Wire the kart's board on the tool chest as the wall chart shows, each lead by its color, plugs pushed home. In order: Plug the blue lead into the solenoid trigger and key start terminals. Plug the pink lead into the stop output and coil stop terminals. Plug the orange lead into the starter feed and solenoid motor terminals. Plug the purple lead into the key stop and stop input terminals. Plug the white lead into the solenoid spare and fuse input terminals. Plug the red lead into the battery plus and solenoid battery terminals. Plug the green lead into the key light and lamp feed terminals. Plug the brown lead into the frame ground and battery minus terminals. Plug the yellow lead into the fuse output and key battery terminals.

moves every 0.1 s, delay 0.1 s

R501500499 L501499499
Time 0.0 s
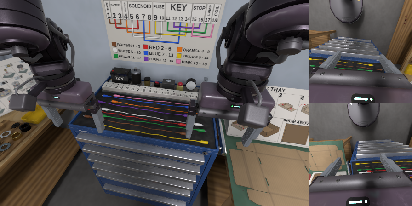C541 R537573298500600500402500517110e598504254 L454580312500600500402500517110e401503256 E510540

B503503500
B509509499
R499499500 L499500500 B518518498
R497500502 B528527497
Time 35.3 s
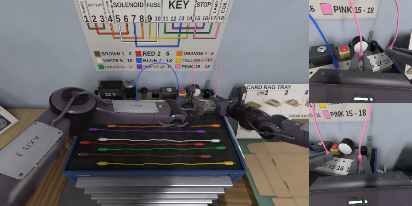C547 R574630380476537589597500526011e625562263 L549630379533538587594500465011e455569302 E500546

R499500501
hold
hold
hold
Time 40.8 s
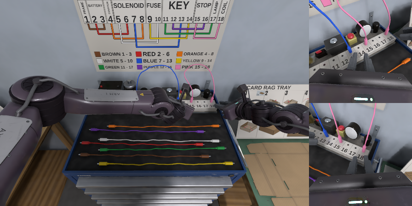C547 R576630367472560575587483546018e629556254 L534630367534561572583516447018e438561303 E500546

R496497487490490487500 L459497487490509514500
R496498488490491487500 L456499487490509514500
R496499488489491487500 L453501487490509514500
R496500488489490487500 L451502488490509514500
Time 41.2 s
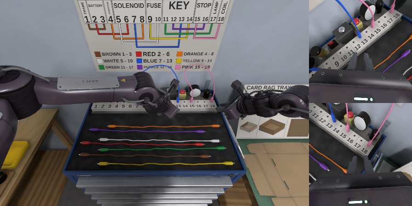C547 R575630361476578558573475564018e627550259 L515629361528578556569524432018e425552301 E500546

R496501489490490486500 L449502489490509513500
R496503489490490486500 L449503488490509513500e483485492
R496504489490490487500e483486525 L449504489491509514500
R496504490490490487500e481486526 L450505490491509514500
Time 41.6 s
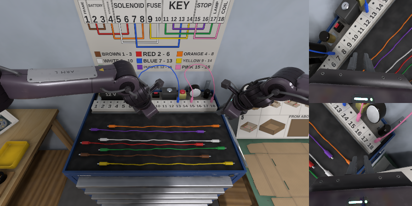C547 R574631356486590542556472578018e622545268 L494630356518590540554526420018e416546297 E500546

R496504491490491487500e478488528 L452506490490509514500
R496506491490490487500e476490528 L455506491490509513500
R497506492490490487500e474490527 L458506492490509513500
R498506492490490487500 L462506493491509514500
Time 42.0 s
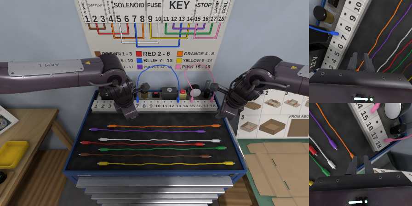C547 R573633352499596527538476589018e613540278 L474633352503597525536522410018e413542295 E500546

R499505493491490487500 L467507493491509514500
R499506494491491487500 L472506493491509513500
R500506495490491487500 L477506494491509513500e522495508
R500506495490490487500 L481506495491509514500e531492510
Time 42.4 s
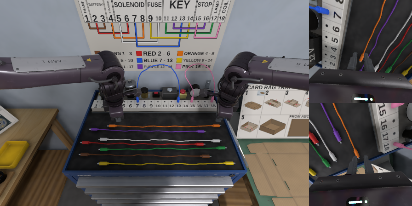C547 R573636350515598513520484597018e601537288 L460636350486598513519515403018e419540297 E500546

R501506496490490487500 L485506496491509514500e534495510
R502506496491490487500 L490505496491509513500
R502505497493492489500 L493505497493507511500
R501504497494494492500 L496504497495505508500
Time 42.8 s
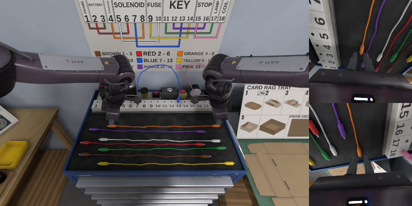C547 R573639349531595504505495600018e591537294 L455639348470595503505505400018e429538299 E500546

L498502497497503504500
hold
hold
hold
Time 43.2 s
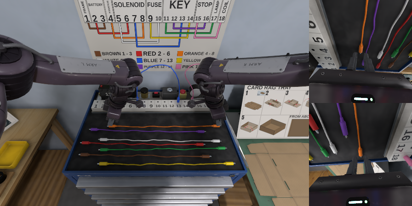C547 R574640348537593500499500600018e585538296 L453640348463593500500500400018e435540301 E500546

hold
hold
R500500499 L500500499
R501500498
R501500498 L500500498
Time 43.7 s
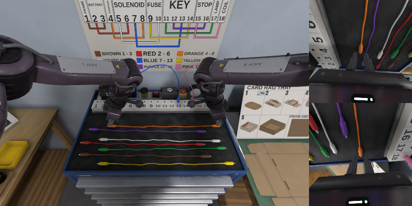C547 R574640348537593500500500600018e586538296 L454640348463593500500500400018e435540301 E500546

hold
hold
hold
R499505499 L499506499
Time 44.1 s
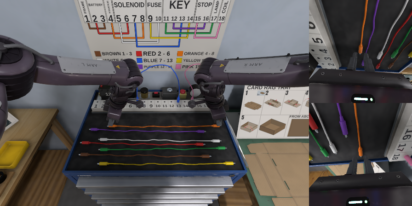C547 R574640348537593500500500600018e586538296 L454640348463593500500500400018e435540301 E500546

R499512500500501500500 L500512499
R499513500 L500513499
R499511499 L499511499
R499508498 L499509498
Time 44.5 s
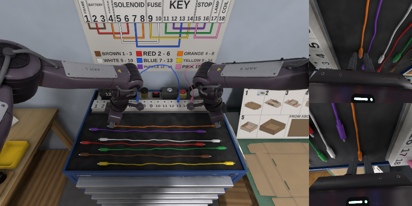C547 R574645349537593500500500600018e584541297 L454645348463593500500500400018e436542301 E500546

R500506498 L500506498
R500504498 L500504498
R499503498 L500503499
hold
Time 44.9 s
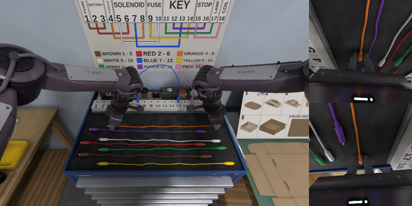C547 R574648349537593500501500600018e584543298 L454648348463593500500500400018e436545302 E500546

R499502499
L499502499500500500500
R499502499500500500482 L499502499500500500482
hold
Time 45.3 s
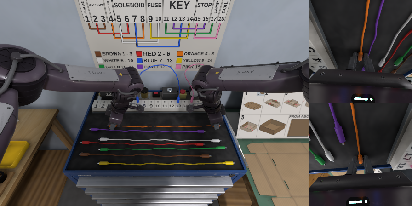C547 R574648349538593500501500600018e584543299 L454648349462593500500500400018e437545303 E500546

hold
hold
hold
hold
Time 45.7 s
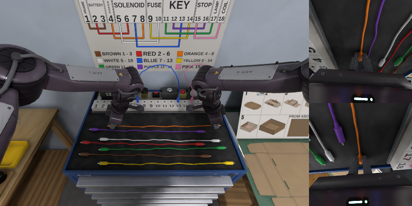C547 R574648349538593500501500600011e583543299 L454648349463593500500500400011e437545303 E500546

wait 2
R499493499502502503500 L499493499503497497500
R499485499505505507500 L499485499505494493500
R498480499508508510500 L500480499507492490500
R497481498509509512500 L500481497509491488500
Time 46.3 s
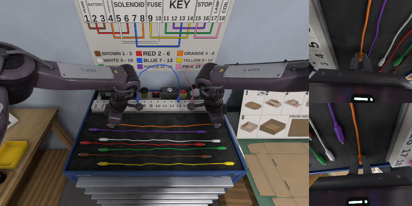C547 R574645349533594502504496600011e588541295 L454645348467594502504504400011e432542300 E500546

R496482498510509513500 L499482498510491487500
R494484500510510513500 L499485500510490487500
R492487502509510512500 L499487502510490488500
R490488503509509512500 L499488503509491488500
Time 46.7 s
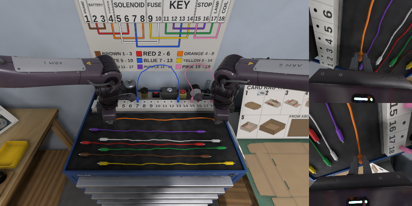C547 R572637349516598513520484597011e602538288 L454637349484598513520516403011e415538295 E500546

R487489503510509513500 L499488504509491487500
R485490503510510513500 L498490504510490487500
R483490504510510513500 L498490504510490487500
R481491505510509513500 L498491505510490487500
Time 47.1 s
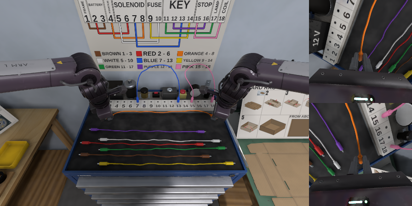C547 R566632351498596528541475588011e613541278 L453632351502596528540525412011e398540284 E500546

R479493506510509512500 L498493506510491487500
R478493507510510512500e506507495 L498494507510491487500
R477494508510510513500e504507497 L498494509510490487500
R476495509510509513500e503507498 L498495509510490488500
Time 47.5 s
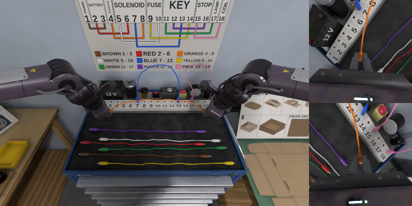C547 R556629355486589543558472577011e617544275 L453629355515589543558528423011e389545275 E500546

R473496509510509513500 L499496509510491488500
R469496510510509513500 L500496511510491487500
R463496511510509513500 L500497511510490487500
R458498512510509513500 L500497512510490487500
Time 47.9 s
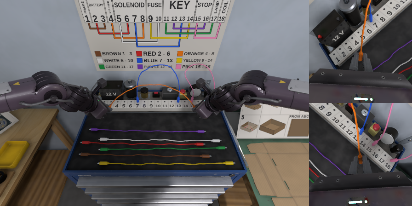C547 R544627360477578558573475563011e616548277 L452627360523578558574525437011e383550269 E500546

R453498512510510513500 L501498512510491487500
R450499512510510512500 L503499513510491487500e498510497
R449499513510509512500 L503499513510490488500e501508502
R448500513510509513500 L504500513510490488500
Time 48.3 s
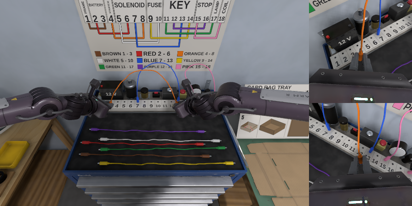C547 R526627365473565571585481550011e609553285 L453627365527565571585519450011e382554267 E500546

R448501513511510513500e460520527 L505501513510491487500
R450501513511510513500 L505501513511491487500
R453502513510509512500 L504502514511490488500
R459502513510508511500 L505502513509491488500
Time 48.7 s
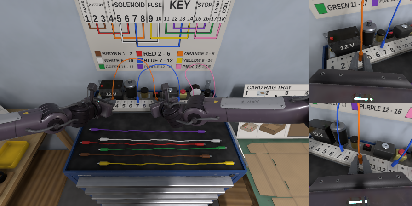C547 R503628371473548583594492534011e593561296 L455628371526548583594508466011e383559268 E500546

R474503513507505507500 L504503513506494493500
R489505513 L503504513503498498500
R498506513 L503505512
R501506511500500500500 L502505511
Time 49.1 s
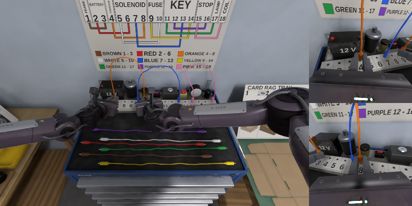C547 R491630378476538589597500526011e579568300 L456630378523537590597500475011e388564274 E500546

R501503506 L501503506
hold
hold
L501499498
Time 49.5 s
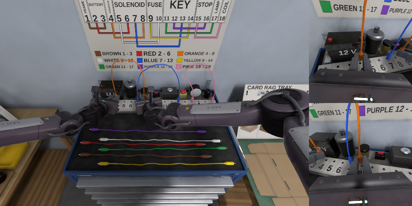C547 R490632381476538589597500526011e577568300 L456632381523537590597500475011e389565275 E500546

hold
hold
R502499500 L502499499
R503499500 L503498499
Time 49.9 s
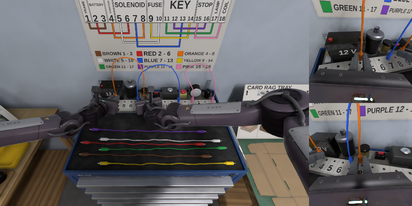C547 R490632381476538589597500526011e578568300 L456632381523537590597500475011e389565275 E500546

hold
hold
L501499499
hold
R501500498 L501500499
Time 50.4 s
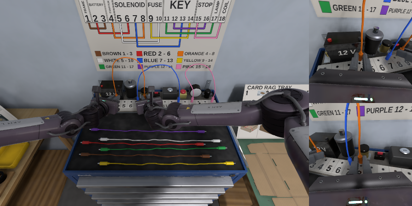C547 R491632381476538589597500526011e578568300 L456631381523537590597500475011e389565276 E500546

R501503498 L501503498
R501505498 L501505498
R501504499 L500505499
R501505499 L501504499
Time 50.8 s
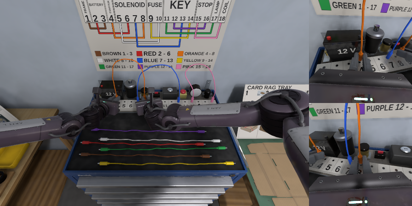C547 R491633381476538589597500526011e577569300 L456634381523538590597500475011e390566276 E500546

R501507499 L501506499
R501510498 L501510499
R501515499 L501515499
R501517499 L501517499
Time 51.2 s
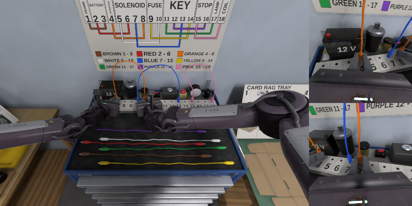C547 R491635382476536590597500526011e576570302 L456635382523536590597500475011e390567278 E500546

R501516499 L501516500
hold
hold
R501504499 L501504499
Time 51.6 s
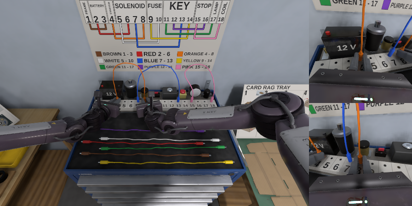C547 R490637383476535590597500526011e574571303 L456637383523535591597500475011e391569280 E500546

R501498499 L501498499e499493501
R502497498 L501497499
hold
hold
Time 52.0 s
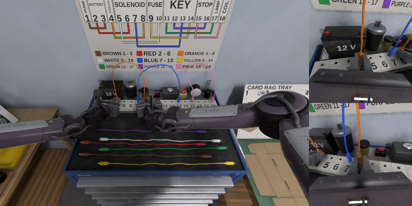C547 R491636381476538589596500526011e576570300 L457636381524538590597500474011e391567277 E500546

hold
hold
hold
hold
R502498498 L501498499
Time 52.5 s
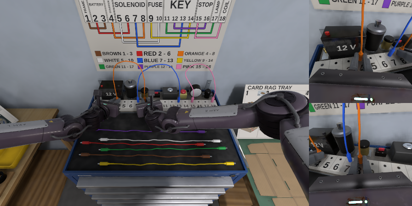C547 R491636381476538589596500526011e577570300 L457636381524538589597500474011e391566276 E500546

R502500498500500500510 L501500499500500500510
R502500498500500500507 L501500499500500500507
hold
hold
hold
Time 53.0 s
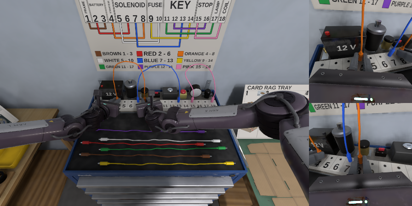C547 R491637381475538589596500526012e576570300 L456636381524538590597500475021e391567277 E500546

hold
R501498497 L501499497
R503495490 L498495489
R506491482500500499500 L496491481500500501500
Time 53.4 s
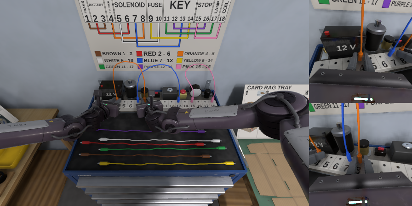C547 R491636380476538589596500526018e577570300 L456636380524538589597500474018e389566276 E500546

R508490479497497496500 L496489479497503505500
R509490479493494492500 L496490479494507508500
R511491481491492489500 L496491481492509511500
R514493482490490488500e518486495 L496493482490510513500
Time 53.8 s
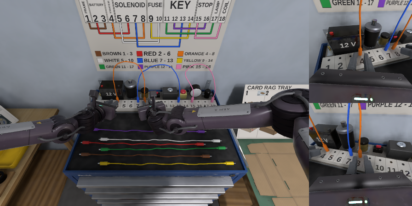C547 R494633373474544586595495531018e584567299 L454633373525543586595505470018e385562271 E500546

R516494483490490488500e514485495 L495493484490510513500
R519494483490491487500 L495494484490510513500
R522496483490490487500 L495495484490510514500
R525496483489490487500 L494496484490510514500
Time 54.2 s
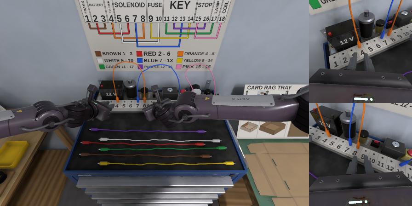C547 R500630365472561575587483546018e591561296 L452630366528560575587517454018e382556266 E500546

R528497484489491487500 L494497485490510513500
R529498484490491487500 L493498486490510513500
R531500484490490487500 L492499486490510513500
R533501484489490487500 L492501486490510513500
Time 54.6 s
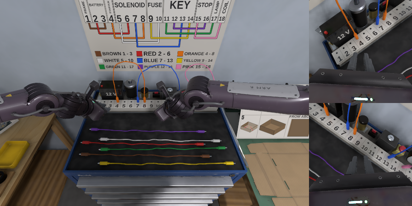C547 R513629358477578558573475563018e599553293 L448629359523578559572526436018e382549267 E500546

R534502485489491487500 L492502486490510513500e511484514
R534503486490491487500 L492502487490510514500e513484516
R535504486490490487500 L492503488490510514500
R533505486489490487500 L492505487490510513500
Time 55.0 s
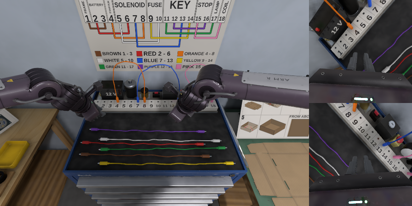C547 R526630352485588544560473575018e602549290 L444630354516588545558529424018e385544270 E500546

R532505487490491487500 L492505488490510513500
R530506488490491487500 L492505489490510513500
R528506489490491487500e491492505 L492506490490510513500
R525507489490490487500e488493507 L493506491490510513500
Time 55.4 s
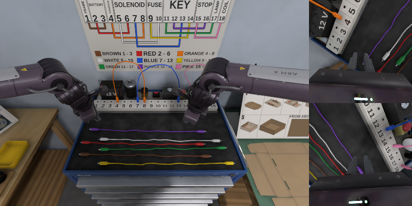C547 R541633346499596527540476588018e601544290 L440633348502596528537525411018e393539279 E500546

R522506491490490487500e483491509 L493507492490510514500
R520506492490491487500e476486511 L494507493491510514500
R516506493490491487500e470482512 L495506493491510513500
R513505494490490487500e467487513 L495506494490510513500
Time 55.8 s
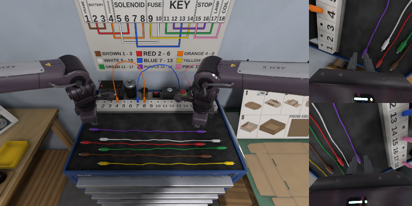C547 R550636342515598512522484596018e592538294 L437636345485598514518517403018e403537287 E500546

R510505495490490487500e466493513 L495506495490510513500
R508505495491491488500e463494512 L496505496491510513500
R506505496492493490500e466497510 L497504496493508511500
R504504498494494492500 L498504497494506508500
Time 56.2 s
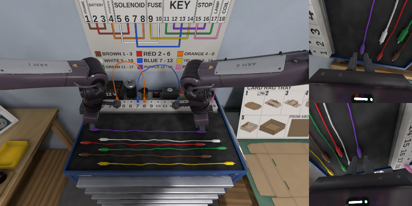C547 R555639341532595502506496600018e578535298 L435639344467594504501504400018e416537294 E500546

R501502498 L499502498497503504500
hold
R501499498500500500500 L501499498
hold
